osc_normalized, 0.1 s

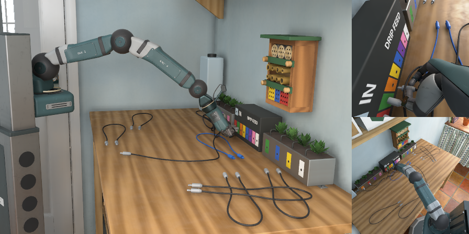R 601 -559 34, 80 -1 -60, -45 -68 -59, 2, tips 17 35 107, 18 57 109, 6 45 63. Base. Camera -735 -1617 479, 67 71 -22, 73 -69 2

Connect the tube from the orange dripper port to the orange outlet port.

[0.012, -0.009, 0.000, 0.002, -0.020, -0.012, 0.99, 0.000, 0.000, 0.000, 0.000, 0.000, 0.000, 0.000, 0.000, 0.000, 0.000, 0.000, 0.000]
